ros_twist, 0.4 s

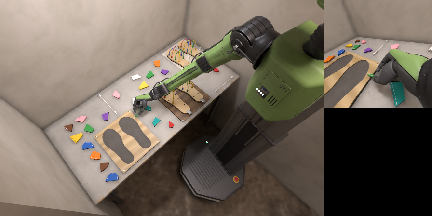R 395 -452 32, 57 34 -75, 47 -88 -4, 7, tips 15 32 125, 15 63 126, 7 44 74, -10 40 66. Base. Camera 586 113 1105, -27 -41 -87, -85 53 1

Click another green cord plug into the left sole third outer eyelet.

twist: {linear: {x: 0.015, y: 0.008, z: -0.020}, angular: {x: -0.01, y: 0.02, z: 0.00}}
gripper: {position: 0.007}
thumb: {thumb_x: 0.000, thumb_y: 0.000, thumb_z: 0.000}
index: {index_x: 0.000, index_y: 0.000, index_z: 0.000}
middle: {middle_x: 0.000, middle_y: 0.000, middle_z: 0.000}
ring: {ring_x: 0.000, ring_y: 0.000, ring_z: 0.000}
cmd_vel: {linear: {x: 0.000, y: 0.000}, angular: {z: 0.000}}
